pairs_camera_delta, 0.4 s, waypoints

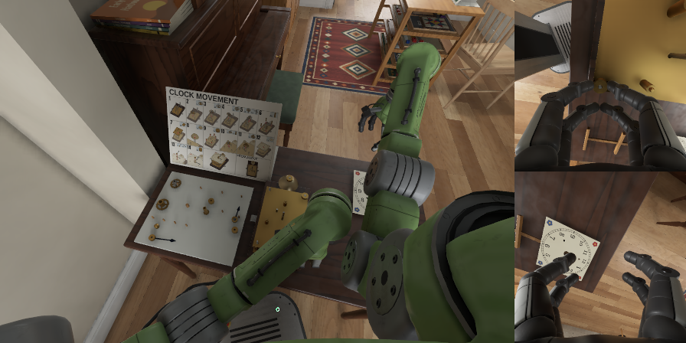R 382 -113 738, 0 57 82, -21 -80 55, 69, tips 18 -43 146, 18 43 147, -18 43 147, -18 -43 147. L 131 221 618, 0 57 82, 8 -82 57, 16, tips 19 16 147, 18 -16 146, -18 -8 144, -18 8 144. Base. Camera 749, 0 -57 -82

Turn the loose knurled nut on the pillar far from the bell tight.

R: position x=+0 y=+0 z=+0 grip=+1 index index_x=+0 index_y=+0 index_z=+0 middle middle_x=+0 middle_y=+0 middle_z=+0 ring ring_x=+0 ring_y=+0 ring_z=+0 | L: position x=-8 y=+12 z=-7 rotation rx=+0.1 ry=+29.5 rz=+42.9 grip=-15 thumb thumb_x=+0 thumb_y=-7 thumb_z=-3 index index_x=+0 index_y=+8 index_z=-2 middle middle_x=+0 middle_y=+1 middle_z=+0 ring ring_x=+0 ring_y=-1 ring_z=+0 | base forward=+0 left=+0 turn_left=+0.0
